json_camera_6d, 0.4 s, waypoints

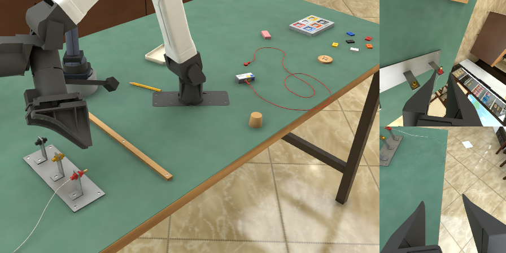R -640 2 804, 55 83 -5, -55 32 -77, 75. L -201 30 821, 24 96 -11, 48 -22 -85, 25. Camera 604, 1 -80 -60
{"right": {"position": [-0.640, 0.002, 0.804], "rotation": [0.626, -0.452, -0.635, -0.551, 0.319, -0.771], "gripper": 0.075}, "left": {"position": [-0.201, 0.030, 0.821], "rotation": [0.842, -0.152, 0.518, 0.483, -0.217, -0.848], "gripper": 0.025}}

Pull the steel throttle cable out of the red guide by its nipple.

{"right": {"position": [-0.640, 0.002, 0.804], "rotation": [0.626, -0.452, -0.635, -0.551, 0.319, -0.771], "gripper": 0.075}, "left": {"position": [-0.195, 0.060, 0.822], "rotation": [0.844, -0.158, 0.513, 0.474, -0.227, -0.851], "gripper": 0.022}}
